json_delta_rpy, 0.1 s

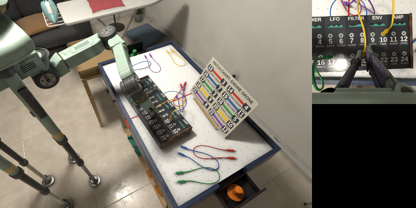R 498 -449 859, 37 -15 -92, -34 -94 1, 9. Base. Camera 54 -855 1660, 47 41 -78, 66 -75 0

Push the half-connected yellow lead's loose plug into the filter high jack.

{"arm": {"position": {"x": 0.0, "y": 0.0, "z": 3.0}, "grip": 0.03}}
